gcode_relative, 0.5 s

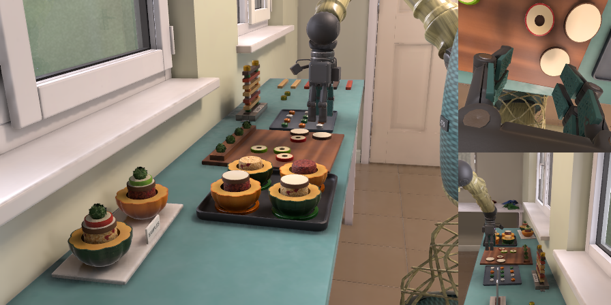R 485 -154 94, 1 1 -100, -29 -96 -2, 66. Camera 571 1182 431, 12 -94 -32, -99 -12 -4

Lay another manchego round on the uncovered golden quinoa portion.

G91 G1 X-5.9 Y-31.7 Z-24.7 A-0.3 B0.0 C3.6 S65.8
